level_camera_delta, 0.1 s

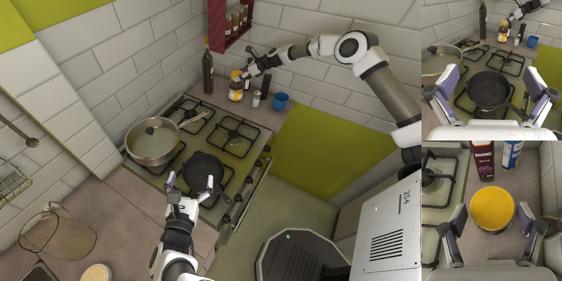R 133 609 898, -69 63 34, 44 1 90, 76. L -65 498 256, 14 13 98, 99 -3 -14, 96. Camera 773, -2 80 61, 100 2 0

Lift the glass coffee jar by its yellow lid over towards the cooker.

R489509506500500500500 L500500500500500500500
